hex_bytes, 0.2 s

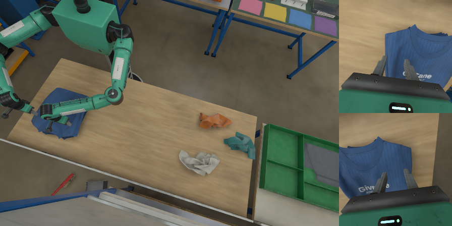R -848 1160 441, 0 100 0, -96 0 28, 45. L -613 1159 371, 0 100 0, -96 0 28, 46. Base. Camera 2123, 7 93 37, 100 -8 0

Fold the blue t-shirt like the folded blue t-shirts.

91E8048F180080080097D9187FF8EA80080080093D800800800
